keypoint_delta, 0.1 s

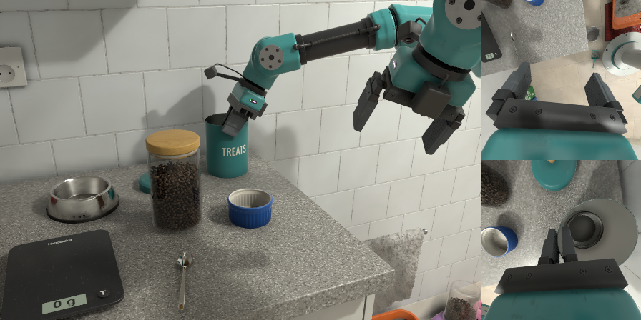R -25 337 1000, -48 87 -11, -22 0 98, 9. L 213 198 587, -27 90 34, 95 30 -5, 94. Camera 1374, 0 38 92, 100 0 0

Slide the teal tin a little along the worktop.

R500499500505500478495500523
